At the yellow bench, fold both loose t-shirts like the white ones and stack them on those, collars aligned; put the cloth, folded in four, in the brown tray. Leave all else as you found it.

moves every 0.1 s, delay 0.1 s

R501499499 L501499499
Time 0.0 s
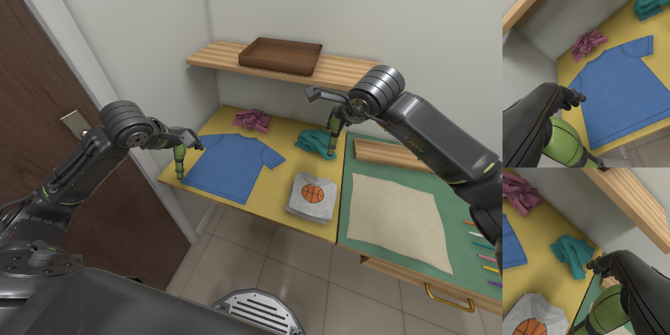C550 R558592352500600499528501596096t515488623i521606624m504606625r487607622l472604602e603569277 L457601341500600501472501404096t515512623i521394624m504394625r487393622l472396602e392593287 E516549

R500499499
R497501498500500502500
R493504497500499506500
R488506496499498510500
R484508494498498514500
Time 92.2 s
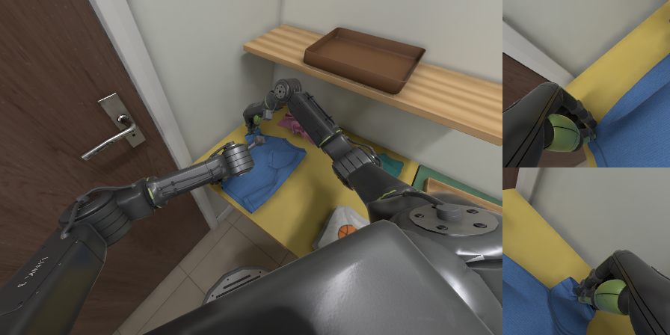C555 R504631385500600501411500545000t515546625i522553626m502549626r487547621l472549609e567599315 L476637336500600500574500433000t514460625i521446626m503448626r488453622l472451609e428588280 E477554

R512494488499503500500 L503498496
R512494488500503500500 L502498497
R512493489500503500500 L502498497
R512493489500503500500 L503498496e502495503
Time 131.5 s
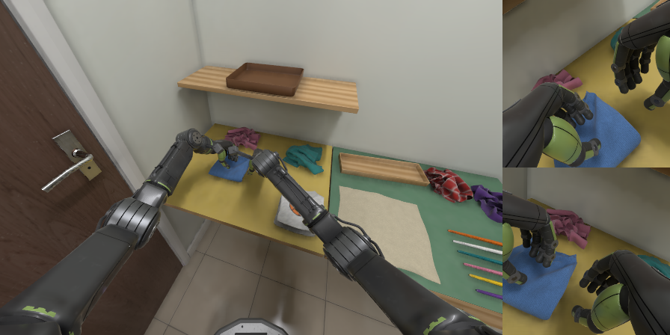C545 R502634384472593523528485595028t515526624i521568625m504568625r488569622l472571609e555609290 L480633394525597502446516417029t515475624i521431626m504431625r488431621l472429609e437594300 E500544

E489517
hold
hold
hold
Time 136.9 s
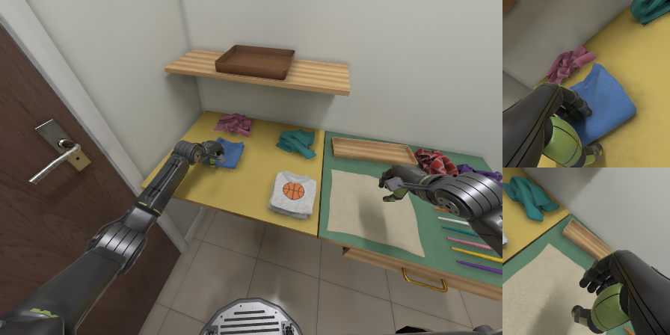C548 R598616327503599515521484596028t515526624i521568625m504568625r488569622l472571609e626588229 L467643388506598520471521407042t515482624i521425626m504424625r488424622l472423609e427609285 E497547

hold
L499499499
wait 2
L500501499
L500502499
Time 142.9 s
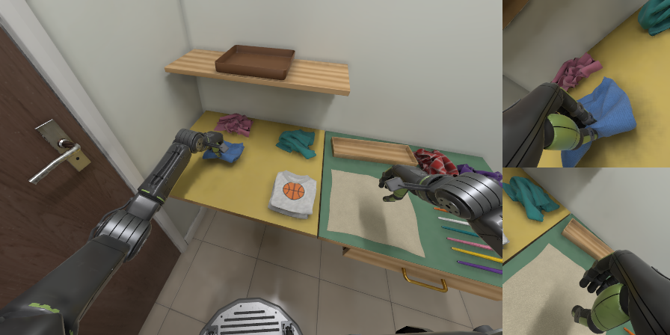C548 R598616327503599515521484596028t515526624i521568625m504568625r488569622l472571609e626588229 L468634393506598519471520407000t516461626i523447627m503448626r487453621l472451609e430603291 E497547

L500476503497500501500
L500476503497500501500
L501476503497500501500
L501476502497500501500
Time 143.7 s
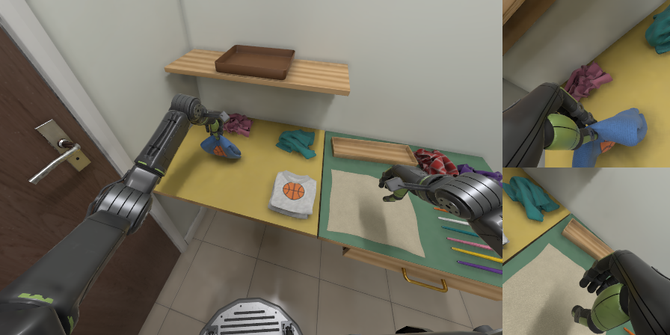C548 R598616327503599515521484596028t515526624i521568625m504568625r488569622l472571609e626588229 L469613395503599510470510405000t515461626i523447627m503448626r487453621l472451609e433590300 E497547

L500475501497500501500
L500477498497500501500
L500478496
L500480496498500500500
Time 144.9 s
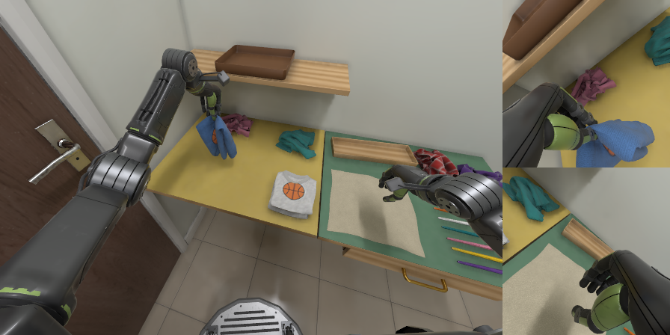C548 R598616327503599515521484596028t515526624i521568625m504568625r488569622l472571609e626588229 L470592393500600500470500405000t515461626i523447627m503448626r487453621l472451609e436575306 E497547

hold
hold
hold
hold
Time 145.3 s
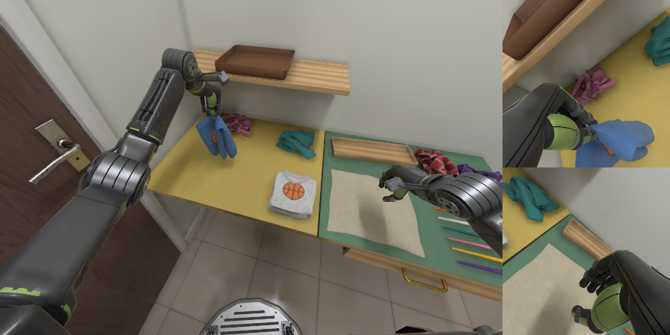C548 R598616327503599515521484596028t515526624i521568625m504568625r488569622l472571609e626588229 L470592393500600500470500405000t515461626i523447627m503448626r487453621l472451609e436575306 E497547

hold
hold
hold
hold
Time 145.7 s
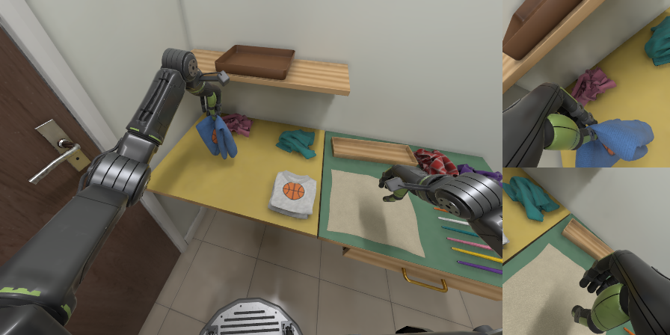C548 R598616327503599515521484596028t515526624i521568625m504568625r488569622l472571609e626588229 L470592393500600500470500405000t515461626i523447627m503448626r487453621l472451609e436575306 E497547

hold
hold
hold
hold
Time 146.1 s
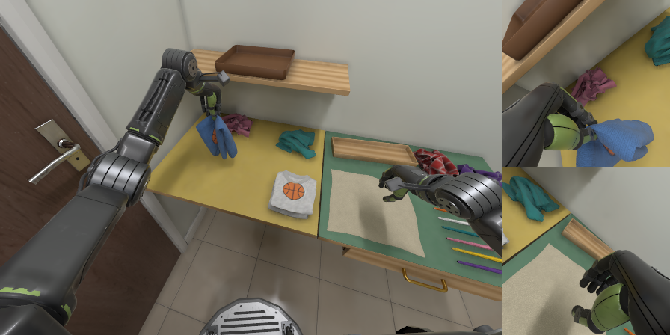C548 R598616327503599515521484596028t515526624i521568625m504568625r488569622l472571609e626588229 L470592393500600500470500405000t515461626i523447627m503448626r487453621l472451609e436575306 E497547

hold
hold
hold
hold
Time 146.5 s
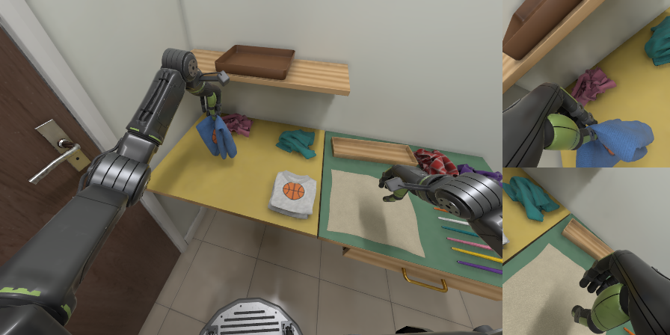C548 R598616327503599515521484596028t515526624i521568625m504568625r488569622l472571609e626588229 L470592393500600500470500405000t515461626i523447627m503448626r487453621l472451609e436575306 E497547

hold
L501498495499507501500
L503497492498513502500
L503496491497515502500
L504497490497515503500
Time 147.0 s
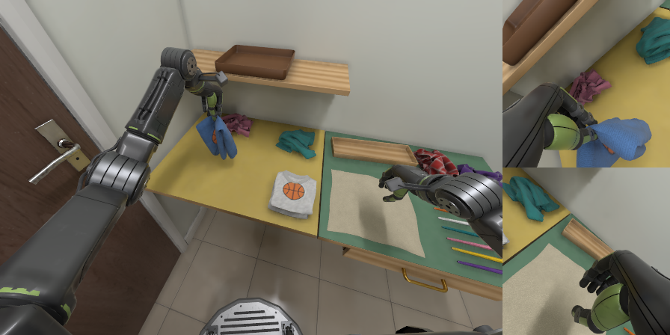C548 R598616327503599515521484596028t515526624i521568625m504568625r488569622l472571609e626588229 L471591392498600498461498408000t516461626i523447627m503448626r487453621l472451609e436574306 E497547

L504497490498515503500
L504497491497515502500
L503497491497515502500
L503496491497515503500
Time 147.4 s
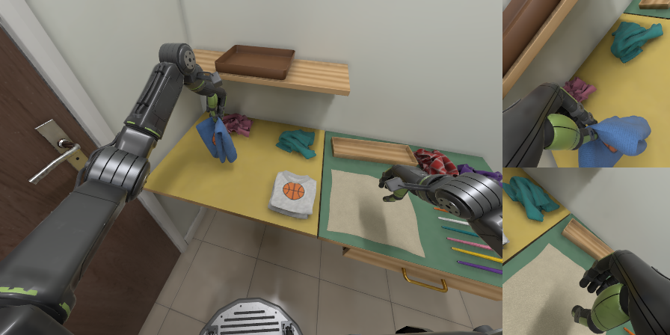C548 R598616327503599515521484596028t515526624i521568625m504568625r488569622l472571609e626588229 L472591388493600495441492420000t516461626i523447627m503448626r487453621l472451609e437571307 E497547

L503496491498515503500
L504497490498515502500
L504497490497515502500
L504497491497515503500
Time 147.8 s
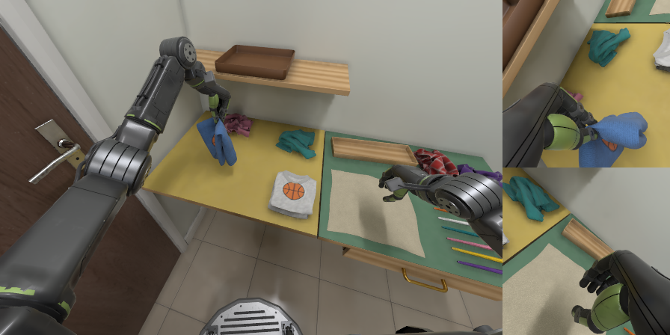C548 R598616327503599515521484596028t515526624i521568625m504568625r488569622l472571609e626588229 L474590384487599494425486436000t516461626i523447627m503448626r487453621l472451609e439567308 E497547

L504497491497514503500
L503497490497514503500
L503497490497515503500
L503497490498515502500
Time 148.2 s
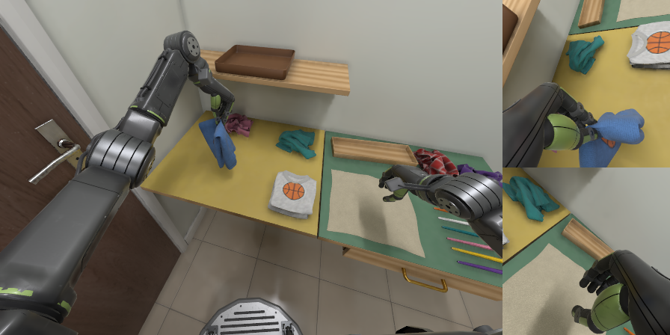C548 R598616327503599515521484596028t515526624i521568625m504568625r488569622l472571609e626588229 L476589380481598493413480455000t516461626i523447627m503448626r487453621l472451609e442563309 E497547

L504497490498515502500
L504497490497515503500
L505497489498515503500e506489499
L506498488500515503500e500497499
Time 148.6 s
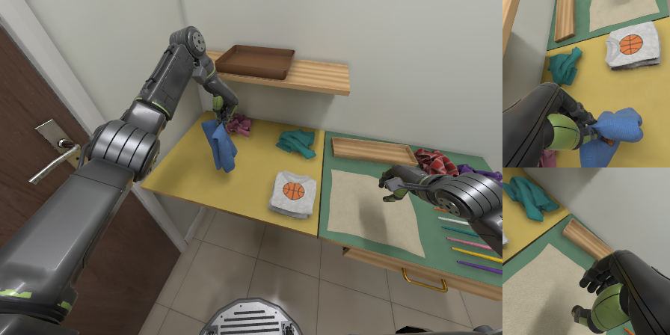C548 R598616327503599515521484596028t515526624i521568625m504568625r488569622l472571609e626588229 L478588377475597494406474477000t516461626i523447627m503448626r487453621l472451609e446558309 E497547

L506498487501515503500
L506498486501515503500
L507498487501515503500
L507499487501515503500
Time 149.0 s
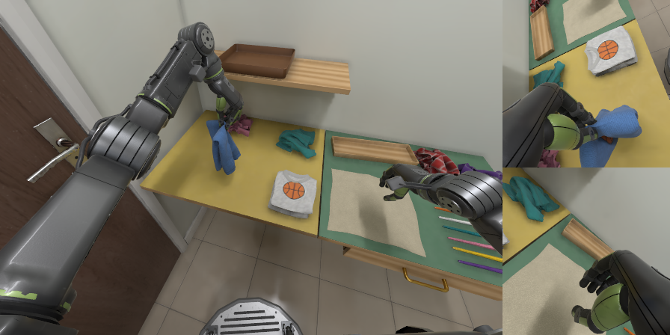C548 R598615327503599515521484596028t515526624i521568625m504568625r488569622l472571609e626588229 L481586372470595502405470499000t516461626i523447627m503448626r487453621l472451609e446557309 E497547

L507498487501515503500e499499500
L506498487501515503500e497497500
L506498488501514503500e498496500
L506499487501514503500e498497501
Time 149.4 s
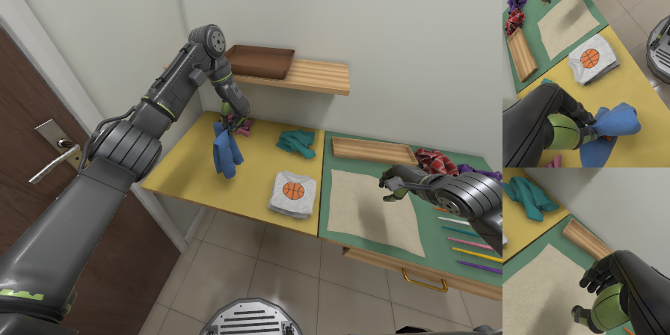C548 R598615327503599515521484596028t515526624i521568625m504568625r488569622l472571609e626588229 L484587367466593511409465521000t516461626i523447627m503448626r487453621l472451609e445559309 E497547

L506498487501515503500e499496501
L507498487500515502500e498495499
L506498487500515502500e499495500
L505498488501515503500e497494499
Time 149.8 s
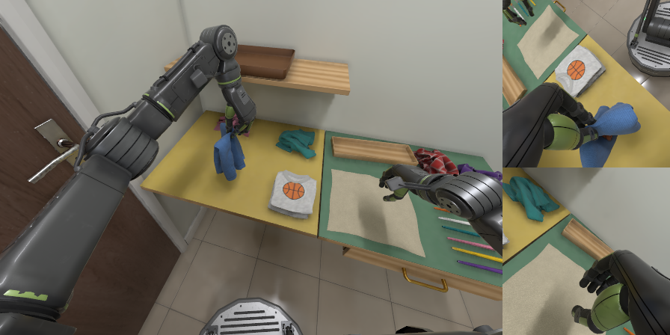C548 R598615327503599515521484596028t515526624i521568625m504568625r488569622l472571609e626588229 L487587362465592520417460540000t516461626i523446627m503448626r487453621l472451609e444557309 E497547

L506498487501515503500e497491500
L506499487501515503500e499493501
Re500501500 L506498487501515503500e500493500
L506498488501515503500e501491500
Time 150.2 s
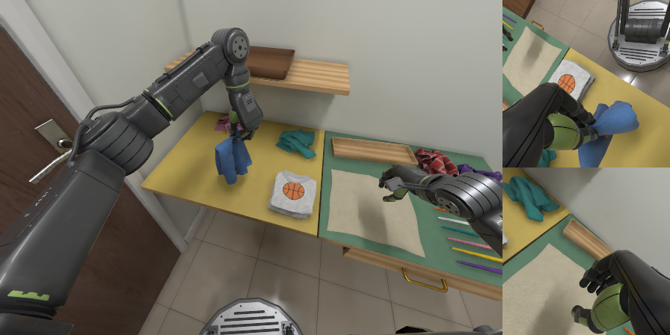C548 R598615327503599515521484596028t515526624i521568625m504568625r488569622l472571609e626588229 L490587357467589530431455557000t516461626i523446627m503448626r487453621l472451609e442555309 E497547

L507498489501515502500e501489500
L508499490502515501500e500489500
L509499490502516500500e499491499
L508499490502516500500e499491499
